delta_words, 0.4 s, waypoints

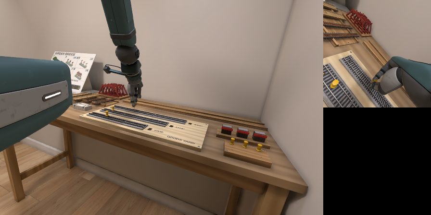R -110 175 652, 0 100 0, 22 0 98, 0, tips 15 37 124, 16 55 125, 7 45 63. Base. Camera 226, 2 27 96, 100 -8 0

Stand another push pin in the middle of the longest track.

R left 4 down 2 away 2 tipaway 1t502511496i502487495m500500500 B500500500
